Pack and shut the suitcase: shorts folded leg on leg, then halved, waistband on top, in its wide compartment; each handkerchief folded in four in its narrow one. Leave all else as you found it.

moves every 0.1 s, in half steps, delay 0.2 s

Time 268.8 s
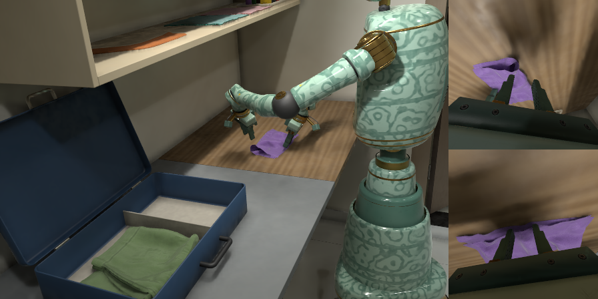C523 R549687681461590517460500408036e614633730 L511670670517592535450477584036e540613590

L509488520492528511500
L509490520492528511500
L513498523492530511500
L516504525492530511500
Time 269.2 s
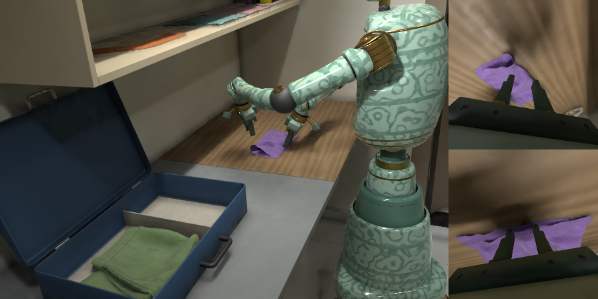C523 R549687681461590517460500408036e614633730 L513668674517595526471480594036e539610598

L517508527492528511500
L516510528493528512500
L516510528491530513500
L516508528490530511500
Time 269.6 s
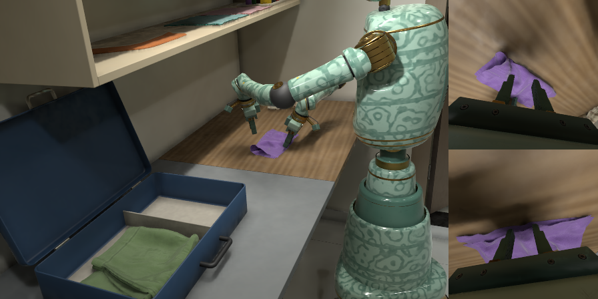C523 R549687681461590517460500408036e614633730 L516669680514598517494484599036e541610606

L518508529492528511500
L517510527492528511500
L515510526492528511500
L516508528493530512500
